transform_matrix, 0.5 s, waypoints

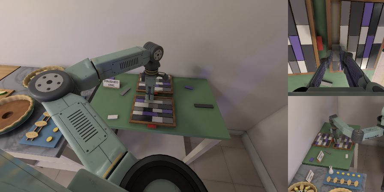R 641 156 845, -8 -2 -100, -96 -26 9, 21. Base. Head 22 48. Camera 229 29 1314, 62 25 -74, 37 -93 0
matrix: 0.260 -0.962 -0.083 0.641 -0.966 -0.259 -0.019 0.156 -0.004 0.085 -0.996 0.845; gripper: 0.021
base: 0.000 0.000 0.000
head: 0.377 0.838

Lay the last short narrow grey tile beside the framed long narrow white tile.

matrix: 0.259 -0.962 -0.084 0.641 -0.966 -0.259 -0.019 0.158 -0.004 0.086 -0.996 0.838; gripper: 0.016
